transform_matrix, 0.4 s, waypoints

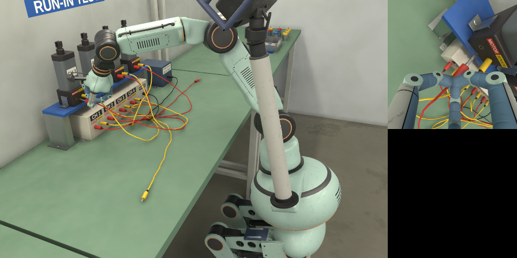R 578 242 160, 47 -10 -88, 26 -93 25, 0, tips 0 -6 133, 9 3 128, -4 8 134. Base. Camera -189 1077 631, 36 -80 -48, -92 -40 -3
matrix: 0.846 0.257 0.468 0.578 0.341 -0.935 -0.102 0.242 0.411 0.245 -0.878 0.160; gripper: 0.000; thumb: 0.000 -0.006 0.133; index: 0.009 0.003 0.128; middle: -0.004 0.008 0.134
base: 0.000 0.000 0.000

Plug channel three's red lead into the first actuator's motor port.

matrix: 0.852 0.264 0.452 0.594 0.342 -0.934 -0.099 0.242 0.396 0.240 -0.886 0.161; thumb: 0.000 0.005 0.125; index: 0.003 0.001 0.124; middle: 0.009 -0.005 0.121
